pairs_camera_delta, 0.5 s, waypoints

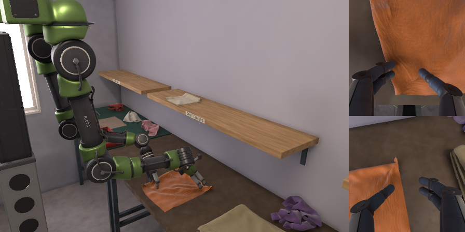R 110 310 1294, 46 72 52, 49 29 -82, 50, tips 0 -34 145, 12 33 147, -12 33 147. L -104 348 1424, 13 89 44, 45 34 -82, 49, tips 0 34 146, 12 -32 147, -12 -32 147. Base. Camera 1607, 0 -94 -33

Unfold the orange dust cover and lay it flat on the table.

R: position x=+0 y=+0 z=+0 grip=+1 thumb thumb_x=+0 thumb_y=+0 thumb_z=+0 index index_x=+0 index_y=+0 index_z=+0 middle middle_x=+0 middle_y=+0 middle_z=+0 | L: position x=-1 y=+11 z=+4 grip=-2 thumb thumb_x=+0 thumb_y=-2 thumb_z=+0 index index_x=+0 index_y=+2 index_z=+0 middle middle_x=+0 middle_y=+2 middle_z=+0 | base forward=+0 left=+0 turn_left=+0.0
